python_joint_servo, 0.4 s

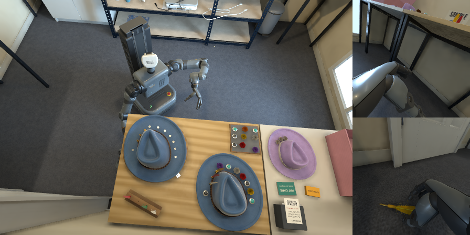R joints 1 33 11 55 -1 -37 104, 444 -697 29, 48 2 -88, -13 -99 -9, 23, tips 17 19 124, 26 74 125, 6 43 75, -13 40 66. L joints 40 73 -6 124 -102 62 -87, 499 76 611, 20 -83 -52, -96 -27 5, 96, tips 17 13 122, 29 -106 123, 6 -107 125, -18 -107 121. Torso joints 20. Base. Camera 926 -502 1963, -28 27 -92, 63 77 4
right.servo_j([0.009, 0.573, 0.191, 0.958, -0.025, -0.644, 1.807])
right.gripper.move(0.023)
right.move_thumb(0.017, 0.019, 0.124)
right.move_index(0.026, 0.074, 0.125)
right.move_middle(0.006, 0.043, 0.075)
right.move_ring(-0.013, 0.040, 0.066)
left.servo_j([0.704, 1.268, -0.106, 2.166, -1.773, 1.089, -1.512])
left.gripper.move(0.096)
left.move_thumb(0.017, 0.013, 0.122)
left.move_index(0.029, -0.106, 0.123)
left.move_middle(0.006, -0.107, 0.125)
left.move_ring(-0.018, -0.107, 0.121)
torso.move(0.020)
base.move(0.000, 0.000, 0.000)

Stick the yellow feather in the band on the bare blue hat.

right.servo_j([0.022, 0.571, 0.188, 0.932, -0.034, -0.631, 1.813])
right.gripper.move(0.024)
right.move_middle(0.006, 0.044, 0.075)
